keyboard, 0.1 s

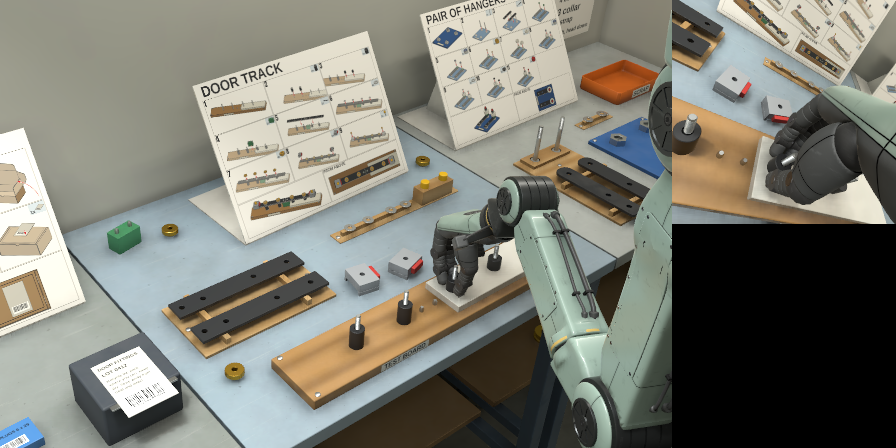R 230 908 1146, 0 100 0, -40 0 92, 16, tips 20 36 149, 31 71 150, 8 72 151, -13 51 67. Base. Camera 1812, 2 57 82, 100 -4 0

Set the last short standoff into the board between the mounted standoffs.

> z2 thumb 0 -2 -1 index 0 1 0 middle 0 1 0
